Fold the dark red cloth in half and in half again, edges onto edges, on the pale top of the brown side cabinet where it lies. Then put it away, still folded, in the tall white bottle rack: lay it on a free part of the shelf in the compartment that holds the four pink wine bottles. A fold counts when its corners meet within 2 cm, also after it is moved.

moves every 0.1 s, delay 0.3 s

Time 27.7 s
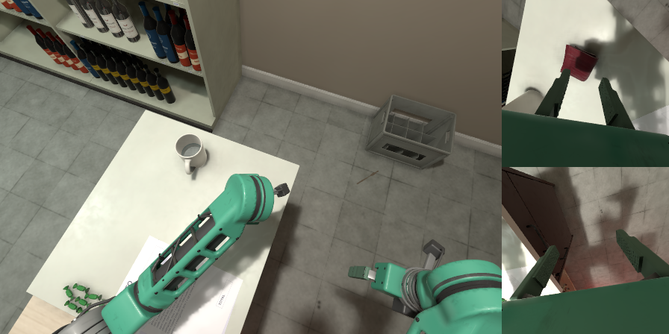C569 R572650239500600500593500462104e534621160 L501669290500597524500524403050e431630214 E522569

hold
hold
L503508501500502500500
L505516503500504500500
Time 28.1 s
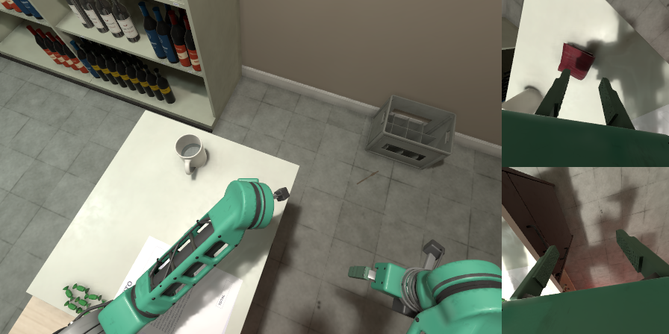C569 R572650239500600500593500462104e534621160 L501669289500597524500524403050e431630214 E522569

L507525504500506500500
L508527505501507500500
L506524504501506500500
L504517502
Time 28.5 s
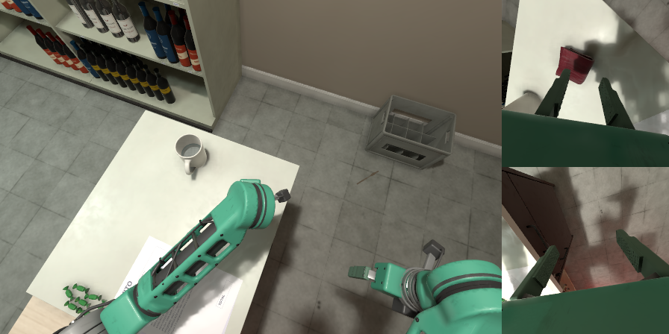C569 R572650239500600500593500462104e534621160 L503674290501597524496524403050e431630214 E522569

L501514501
L501511501
L500507500
L500503500
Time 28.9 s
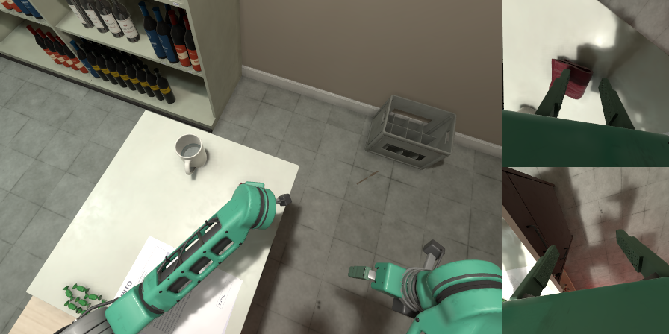C569 R572650239500600500593500462104e534621160 L504682291502597525490525404050e431631214 E522569

L500502500500500500495
hold
hold
hold
hold
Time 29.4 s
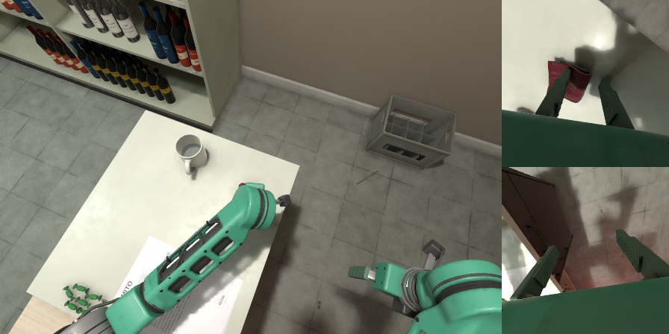C569 R572650239500600500593500462104e534621160 L505684291503597525490525404050e431631214 E522569

hold
L500501499500500500495
L500501501501500500500
L500501502503500500494
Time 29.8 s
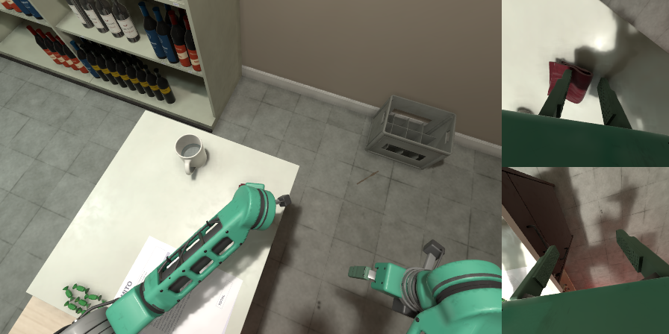C569 R572650239500600500593500462104e534621160 L505684291503597525490525404045e431631214 E522569

L500501504504500500500
L500502504505500499494
L501501504505500499500
L500501504506500499491
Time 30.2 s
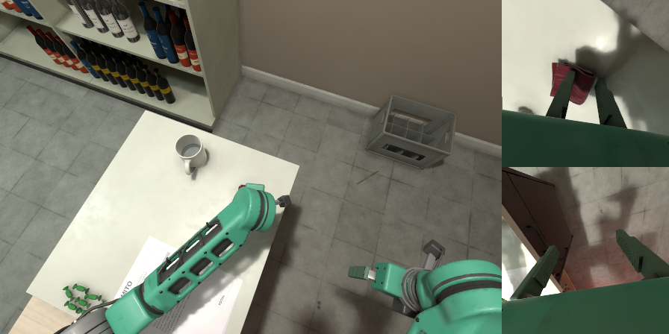C569 R572650239500600500593500462104e534621160 L505684292503596528490528405035e430632214 E522569

L500501504507500499500
L500502504507500499491
L500501504505500500500
L501500504502500500496
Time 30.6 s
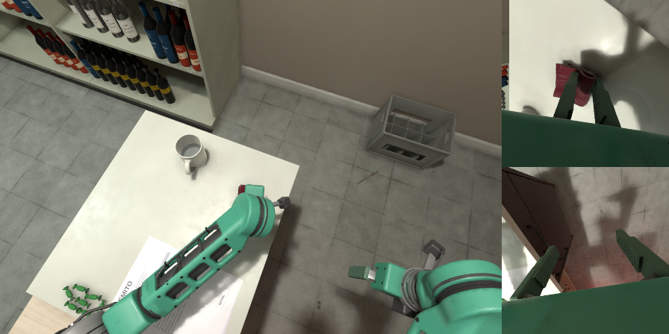C569 R572650239500600500593500462104e534621160 L505685294504593536491536407022e428632212 E522569

L501500504
L500500504500500500492
L500501503500500500492
L500501503
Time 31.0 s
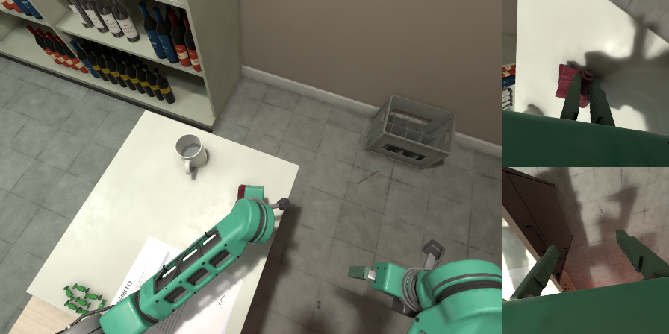C569 R572650239500600500593500462104e534621160 L505685295504591540491540409015e428632212 E522569

L500501503
L500500504500500500494
L500500504500500500494
L500501503500500500495
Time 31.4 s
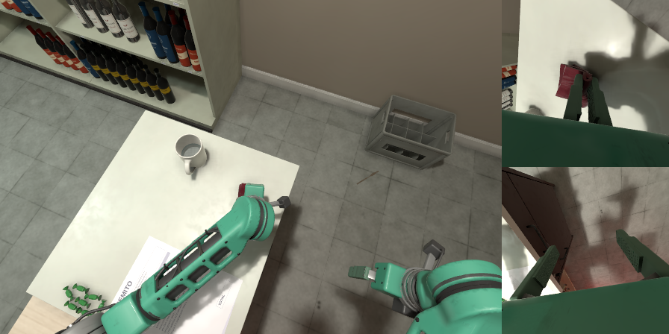C569 R572650239500600500593500462104e534621160 L505685296504591540491540409011e428632212 E522569

L500501503
L501501503
hold
L501499501
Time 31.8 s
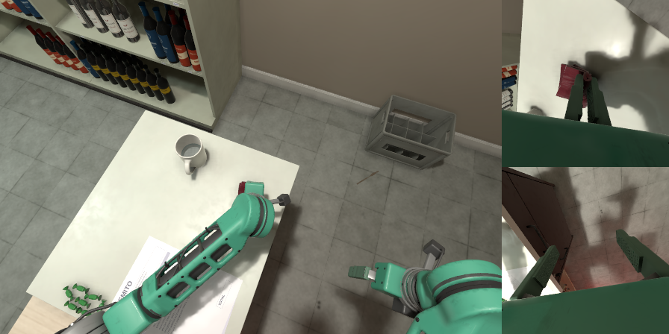C569 R572650239500600500593500462104e534621160 L505685298504592540491540409009e429632213 E522569

L500494501499500500500
L500487501498500500500
L501481502497500500500
L501477502496500501500
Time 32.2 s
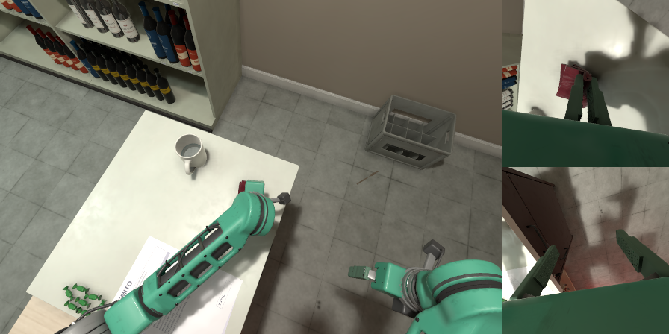C569 R572650239500600500593500462104e534621160 L505684298504592540491540409009e430632213 E522569

L500472501495500501500
L500467500494500501500
L500463499493500501500
L500464499493500501500
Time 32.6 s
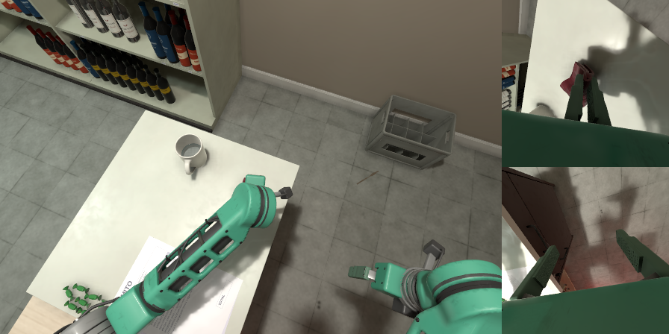C569 R572650239500600500593500462104e534621160 L505675299504594535491535407008e433631216 E522569

L500469500494500500500
L499479500496500500500
L500489499
L500496499499500501500
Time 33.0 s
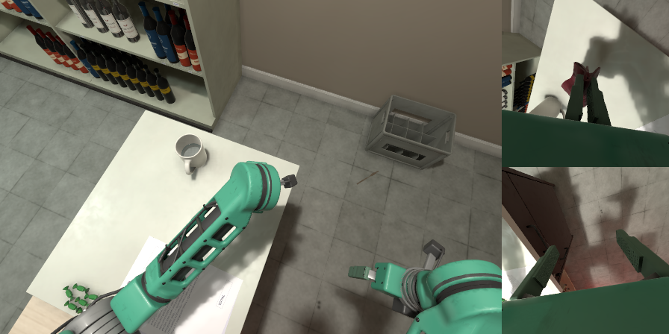C569 R572650239500600500593500462104e534621160 L505663299503596527490528404008e436629219 E522569

hold
hold
hold
hold
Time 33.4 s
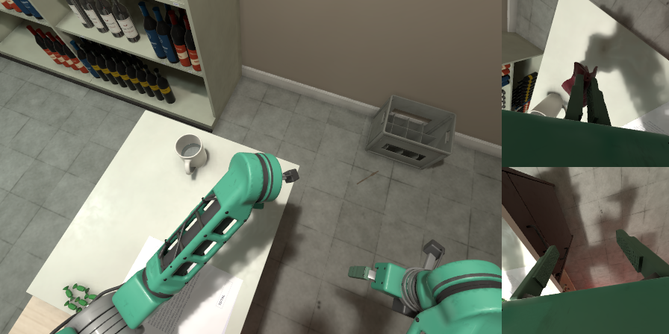C569 R572650239500600500593500462104e534621160 L505658298503597525490525404008e438627221 E522569

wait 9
E503495
E517473
E538441
E559408
E571388
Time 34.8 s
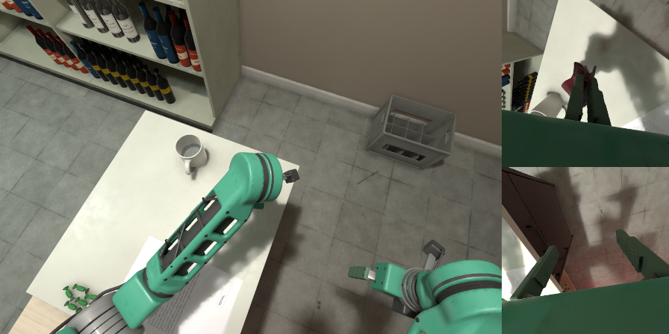C568 R572650239500600500592500462104e534622159 L506658298503597525489525404008e438627221 E522568

E572387
E560405
E539439
hold
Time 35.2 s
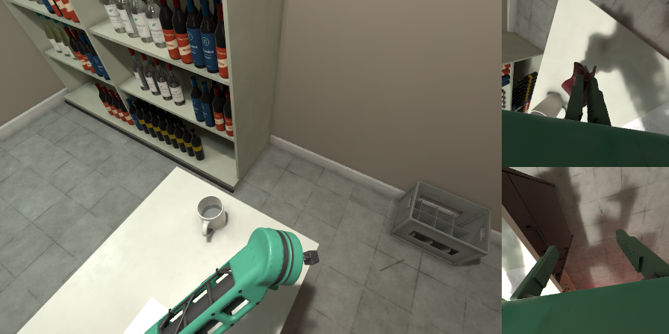C547 R570656217500600500581500442104e515628149 L520665290508597524468525409008e437634231 E536547

hold
hold
hold
hold
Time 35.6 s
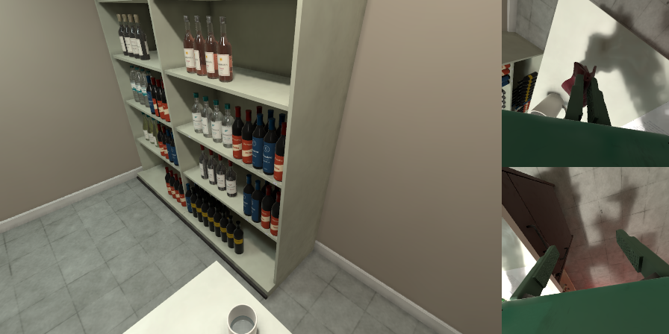C532 R567662204500600500570500429104e502633145 L530670284512597522453525415008e438639240 E546532

hold
L496492506501499499500
L492482513502499499500
L487469523505499498500
L484462529507499497500
L482456533508499496500
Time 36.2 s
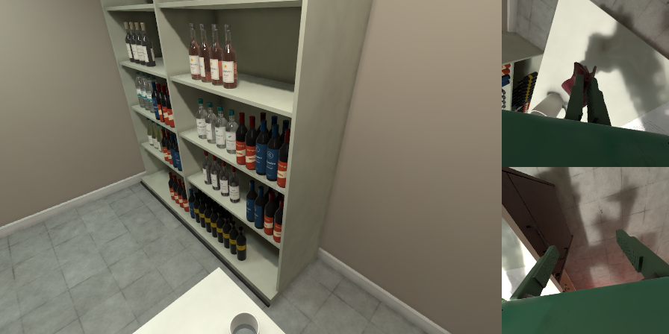C532 R567662203500600500570500429104e501633145 L529668286513596523453526416008e437639240 E546532

L481454534508499496500
L481453535508498496500
L481453535509498497500
L480452535509498496500
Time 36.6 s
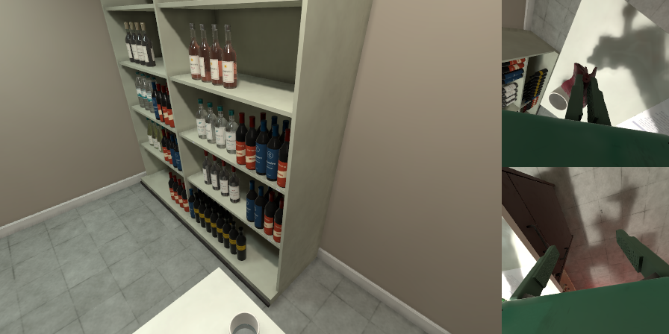C532 R567662203500600500570500429104e501633145 L523655295516594530455534417008e436638240 E546532

L480453534509499496500
L480452535509499496500
L481452535509499496500
L481452535509498496500
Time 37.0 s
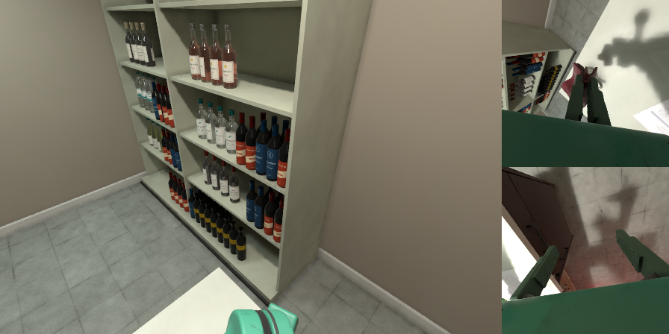C532 R567662203500600500570500429104e501633145 L515634311521588542460547422008e437634244 E546532

L480453534509498496500
L480452534509498496500
L481452534509499496500
L481452534509499496500
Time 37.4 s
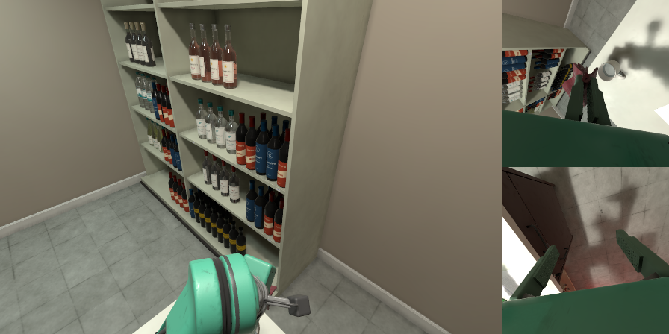C532 R567662203500600500570500429104e501633145 L507615325525582552464558427008e441630249 E546532

L480453534509498496500
L480451534509498495500
L480452534509499496500
L480451534509499496500
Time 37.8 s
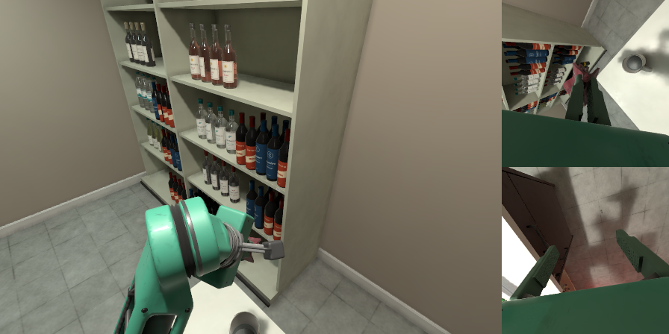C532 R567662203500600500570500429104e501633145 L499596338528574561468568434008e444625258 E546532

L480452533509498496500
L481453532509498495500
L482457530508499496500
L486465524506499497500
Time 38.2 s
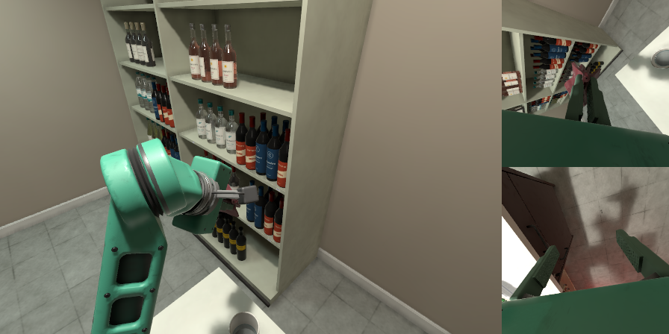C532 R567662203500600500570500429104e501633145 L491577352531565570473576441008e446617270 E546532

L490475516505499498500
L495487508
Le493495490
L500500500501500499500
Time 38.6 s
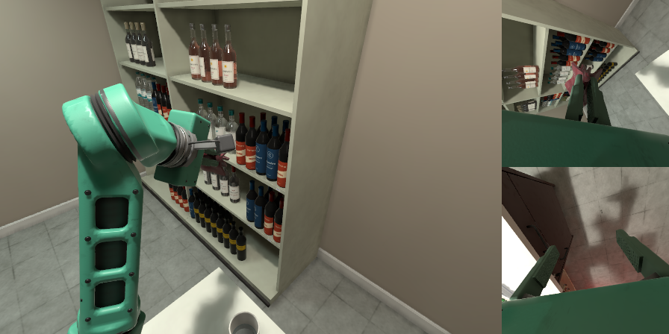C532 R567662204500600500570500429104e501633145 L485562362532557575477582448008e446612278 E546532

hold
hold
hold
hold
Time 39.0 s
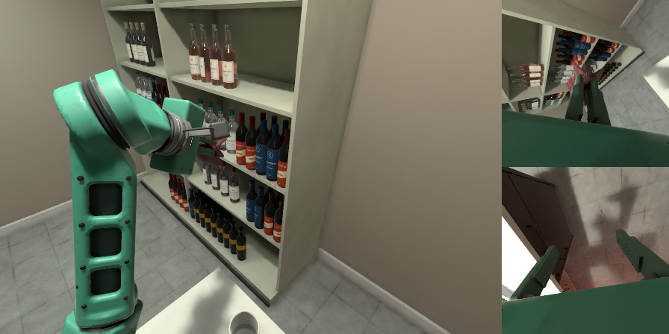C532 R567662203500600500570500429104e501633145 L483559364533555577479584450008e445610279 E546532

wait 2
B501502500
B505505500
L500499501 B510510500
B516515500
B521520500
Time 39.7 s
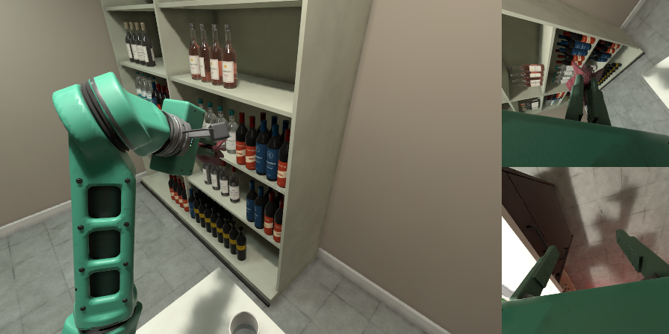C532 R567662203500600500570500429104e501633145 L483559364533554577479584450008e445610279 E546532

B526525500
B531530500
B536535500
B540538500
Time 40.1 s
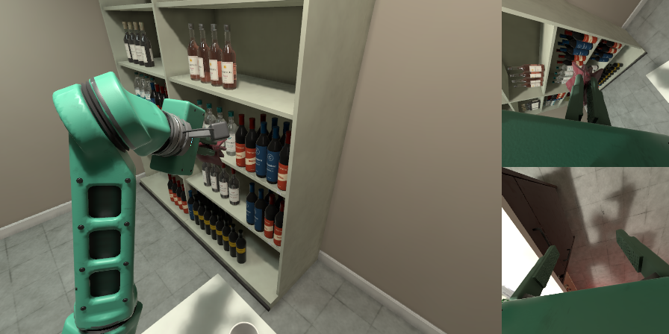C532 R567662203500600500570500429104e501633147 L483559364533554577479584450008e446610281 E546532

B543541500
B546544500
B549547499
B551548499
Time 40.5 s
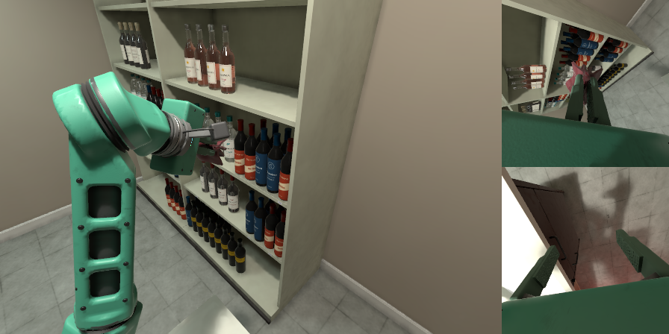C532 R567662203500600500570500429104e501633149 L483559364533554577479584450008e446610282 E546532

B552550500
B553551500
B553552500
B553551500
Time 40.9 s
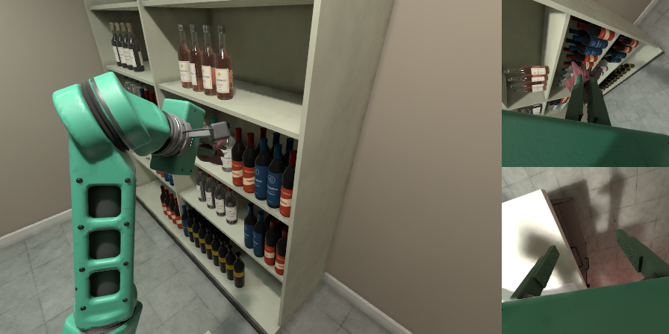C532 R567662203500600500570500429104e501633149 L483559364533554577479584450008e446610283 E546532

B553551500
B552549500
L500500500 B550547500
B547545500
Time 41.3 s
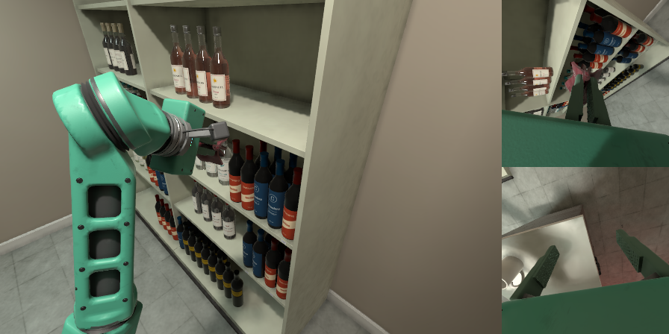C532 R567662203500600500570500429104e501633149 L483559364533554577479584450008e446610283 E546532

B544543500
B541539500
B537535500
B533531499
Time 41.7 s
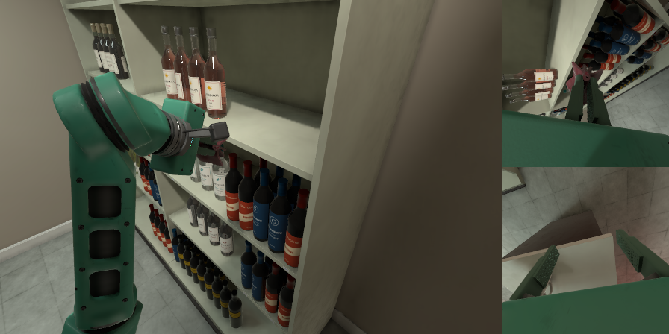C532 R567662204500600500570500429104e501633148 L483559364533554577479584450008e445610282 E546532

B528527499
B523522500
B518517500
B512512500
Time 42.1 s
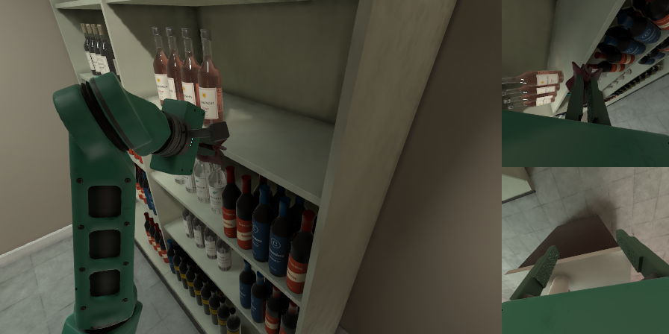C532 R567662204500600500570500429104e501633147 L483559364533554577479584450008e446610280 E546532

B507507500
hold
hold
hold
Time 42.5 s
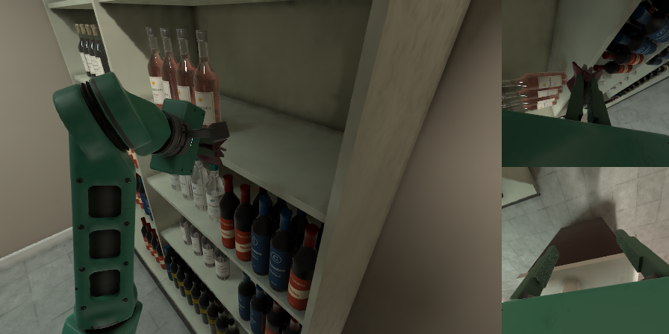C532 R567662204500600500570500429104e501633145 L483559364533554577479584450008e445610279 E546532

hold
hold
hold
L506500506
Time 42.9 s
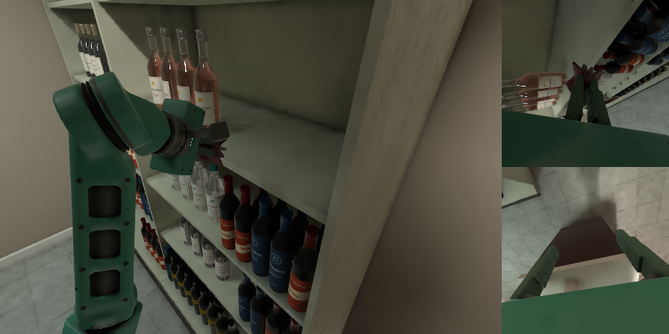C532 R567662203500600500570500429104e501633145 L483559364533554577479584450008e445610279 E546532

L513500513
L522499522
L529498529
L533499534
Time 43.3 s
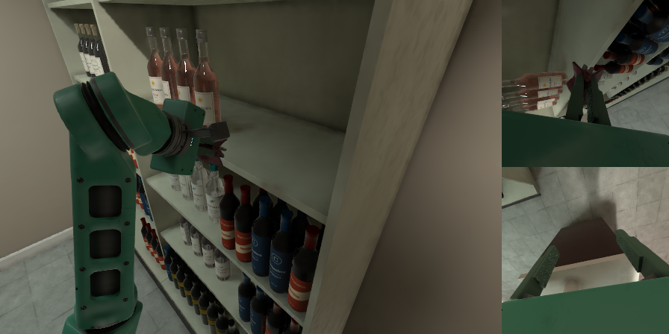C532 R567662203500600500570500429104e501633145 L485559365533555577479584450008e447609280 E546532

L535499536
L534499534
L531499531502499499500
L524499523
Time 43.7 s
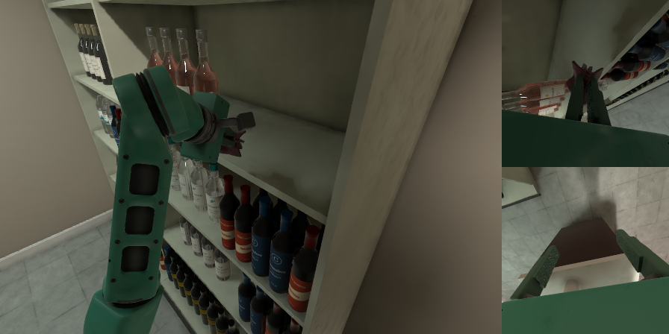C532 R567662203500600500570500429104e501633145 L496559377533555577479583449008e453604286 E546532

L515499515
L508499507
L504500504
hold
